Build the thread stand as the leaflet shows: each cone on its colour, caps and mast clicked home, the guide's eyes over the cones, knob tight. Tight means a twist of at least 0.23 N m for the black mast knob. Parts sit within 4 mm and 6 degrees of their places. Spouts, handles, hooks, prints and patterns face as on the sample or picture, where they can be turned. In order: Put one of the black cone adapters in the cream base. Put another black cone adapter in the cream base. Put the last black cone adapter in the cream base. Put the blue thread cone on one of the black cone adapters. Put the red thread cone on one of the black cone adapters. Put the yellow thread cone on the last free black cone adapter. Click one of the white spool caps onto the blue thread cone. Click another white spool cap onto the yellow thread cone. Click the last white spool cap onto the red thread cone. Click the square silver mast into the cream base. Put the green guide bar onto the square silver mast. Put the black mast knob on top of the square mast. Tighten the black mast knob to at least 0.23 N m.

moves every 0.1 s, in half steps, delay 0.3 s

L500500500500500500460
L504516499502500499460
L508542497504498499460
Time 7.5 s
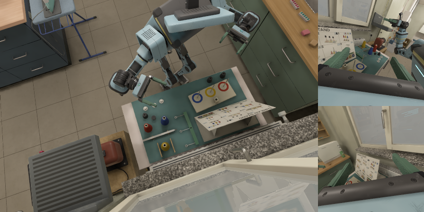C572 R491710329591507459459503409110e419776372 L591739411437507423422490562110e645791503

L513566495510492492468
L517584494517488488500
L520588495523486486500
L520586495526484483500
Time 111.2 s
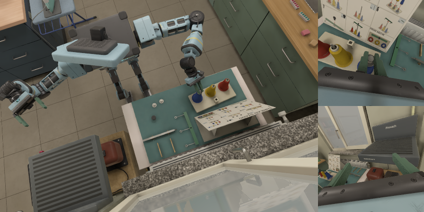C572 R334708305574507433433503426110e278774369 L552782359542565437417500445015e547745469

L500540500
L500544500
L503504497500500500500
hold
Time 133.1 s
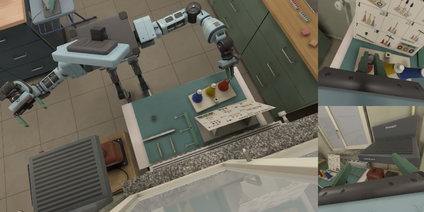C572 R334708305574507433433503426110e278774369 L600774380528570435408500461016e543739480

L498510501
L500512500
L500512500
L499512498
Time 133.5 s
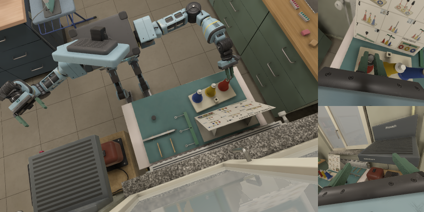C572 R334708305574507433433503426110e278774369 L600776380529570435408501460016e543739481

L499510498
L500510500
L500512500
L500516500
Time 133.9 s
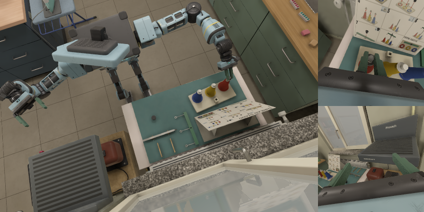C572 R334708305574507433433503426110e278774369 L600778380529570435408501461016e543739481

L500514500
L500512500
L500510500
L500512500
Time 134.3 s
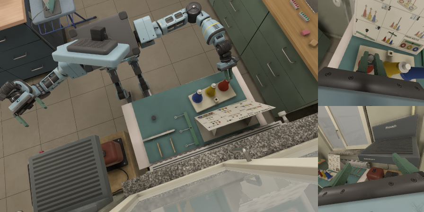C572 R334708305574507433433503426110e278774369 L600781380529570435408501461016e543739481

L500518500
L500522500
L500528500
L500532500
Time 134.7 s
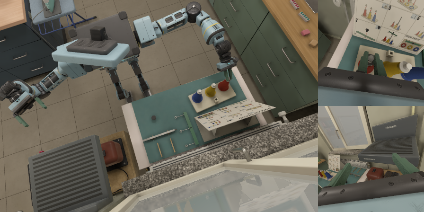C572 R334708305574507433433503426110e278774369 L600781380529569434408501460016e543739481

L502538499
L502542499
L502548499
L502552499
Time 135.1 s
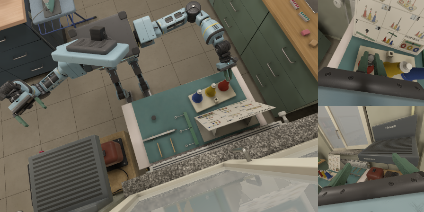C572 R334708305574507433433503426110e278774369 L600781380530568433408502460016e542738481

L506506498501500502500
hold
hold
hold
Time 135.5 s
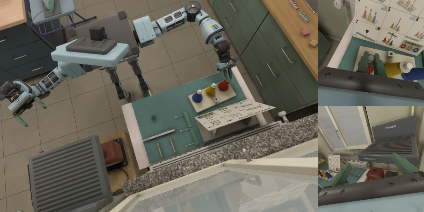C572 R333708306574507433433503426110e278774369 L600782380531567432408502460016e542738481

hold
hold
L506502498
L506498498
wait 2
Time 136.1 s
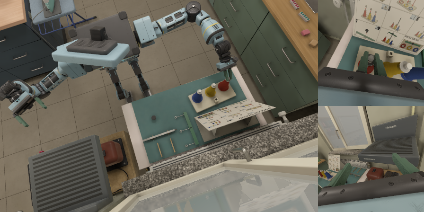C572 R334708305574507433433503426110e278774369 L600782380530568433408501460016e542738481

L506496498
L506494498
hold
hold
L500500500500500500500
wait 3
L500500500498500501520
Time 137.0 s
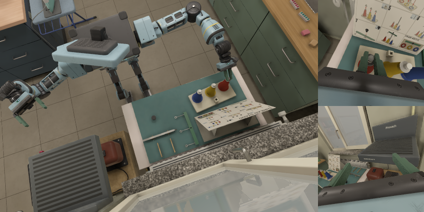C572 R334708305574507433433503426110e278774369 L600782380529569434408501461016e542738481

hold
hold
hold
hold
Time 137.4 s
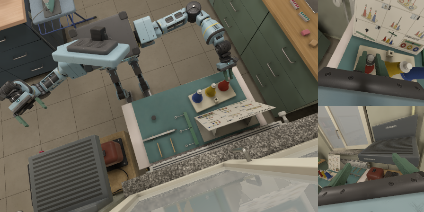C572 R334708305574507433433503426110e278774369 L600782380529569433408501461030e542738481

hold
L492472503500498500500
L477448502501494504500
L451452481504488511500
L427472456509484520503
L417488438511482526500
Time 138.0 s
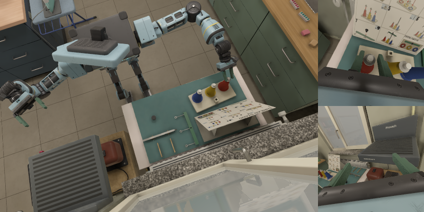C572 R335708305574507433433503426110e278774369 L600780380529568433408500460036e542738482

L417498434512480528500
L420502435512478528500
L423502438512478528500
L426502441512478530500
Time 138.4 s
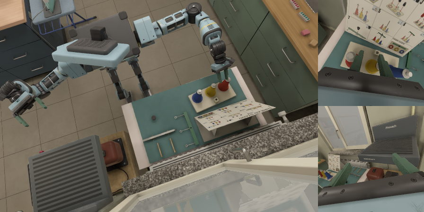C572 R334708305574507433433503426110e278774369 L583772371526577442415489448039e546741473

L430504444514478529500e513528404
L432504445514478527500
L432502445512478528500
L433502447512478530500
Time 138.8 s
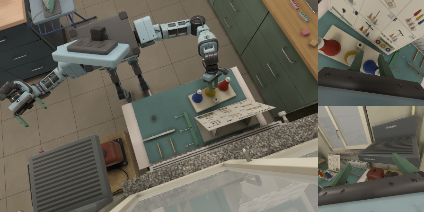C572 R334708305574507433433503426110e278774369 L569773359518585451427479435039e549747459

L433502449512478530500
L433502449512478528500
L433502449512478528500
L435500447512478528500
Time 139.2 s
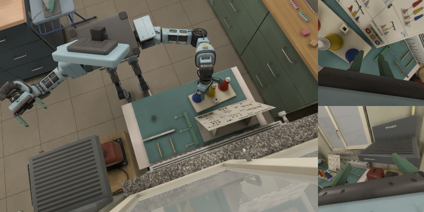C572 R334708305574507433433503426110e278774369 L554773347506592462444472422039e550751439

L435502447512478528500
L433502447512478530500
L433502449512478530500
L433506447512480528500
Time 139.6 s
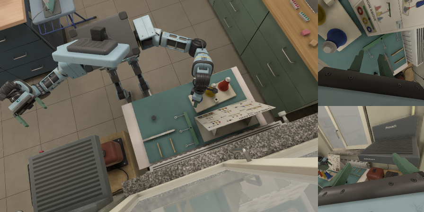C572 R334708305574507433433503426110e278774369 L540774336492595471464470412039e546753422

L434510445512480528500
L431520444512478528500
L434530445512478528500
L435542447510478528500
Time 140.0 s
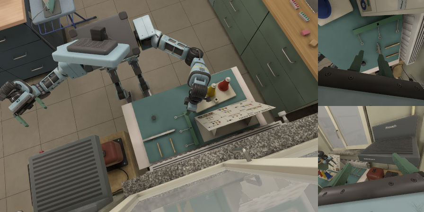C572 R334708305574507433433503426110e278774369 L523775323474594478488474404039e538755403

L437552448510478528500
L442566450512478528500
L445574453512478528500
L449580457511480526500
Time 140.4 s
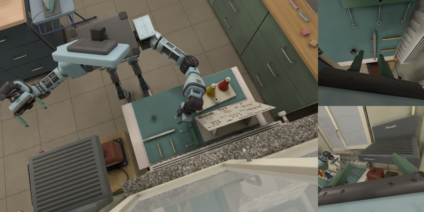C572 R334708305574507433433503426110e278774369 L511781312459589480507481402039e531758395

L453578462508482523500
L462568471505488515500
L475552483503494508500
L487528492
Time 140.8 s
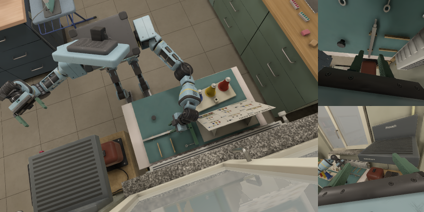C572 R334708305574507433433503426110e278774369 L498796302445581481525494403039e522766388

hold
hold
hold
hold
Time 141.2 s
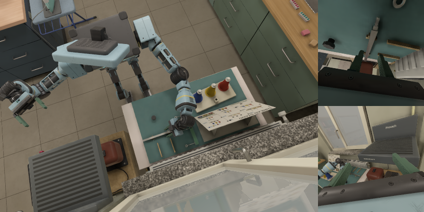C572 R334708305574507433433503426110e278774369 L492808297440577480531499405039e517771385

L489520504501500502493
L479540507
L478548504501500502500
L482540498501500502500
L489524498
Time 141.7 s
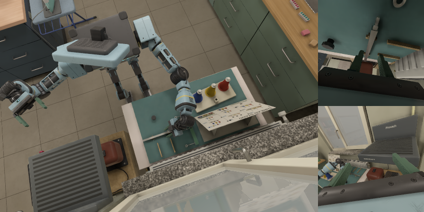C572 R334708305574507433433503426110e278774369 L491809298440577479531499405033e517772385

hold
hold
L500500500500500500468
hold
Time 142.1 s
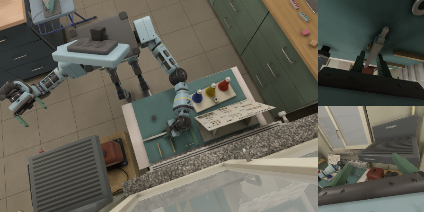C572 R334708305574507433433503426110e278774369 L488817298439576480531500405032e515776386

hold
hold
hold
hold
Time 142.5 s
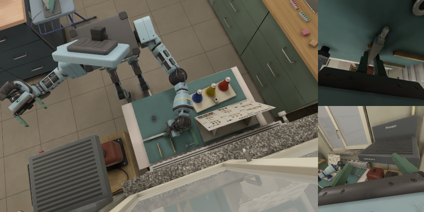C572 R334708305574507433433503426110e278774369 L488817298439577480531500405012e515776386

L500486500
L503470501
L511454507
L525446517503498497500
L551444531505498485500
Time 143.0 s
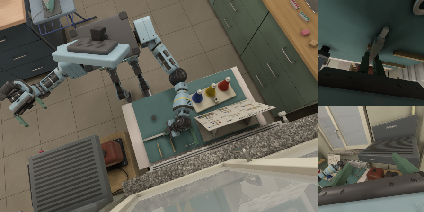C572 R334708305574507433433503426110e278774369 L487817298439577480531500405012e515776386

L573448544510500475500
L583452549513500470500
L583458549513498466500
L578464547513498464500
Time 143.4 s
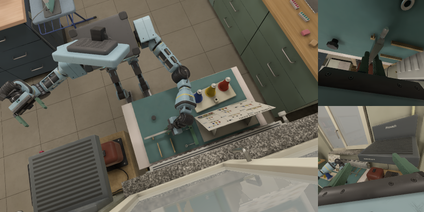C572 R334708305574507433433503426110e278774369 L493806301443580481532500405012e521771388

L575466546513498466500
L575466544513498466500
L572466542513498466500
L569466539513498466500
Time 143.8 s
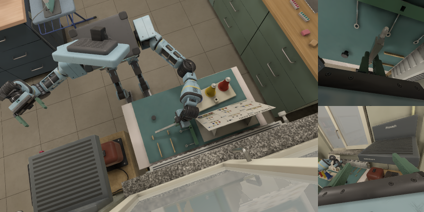C572 R334708305574507433433503426110e278774369 L511797312465593489533501406012e529762393

L569466539515498463500e517450517
L567466540515498463500e517440519
L567466540513498466500e516440522
L567466540513498466500e513444519
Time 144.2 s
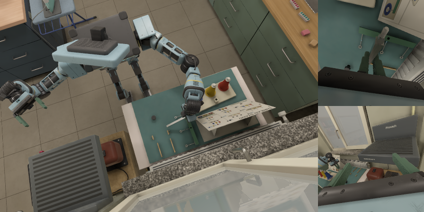C572 R334708305574507433433503426110e278774369 L527789321490600498535502406012e533754397

L567464540513498466500e510446518
L568464542513498466500e509448520
L570460541513500464500e505448521
L571460541513500464500e504446522
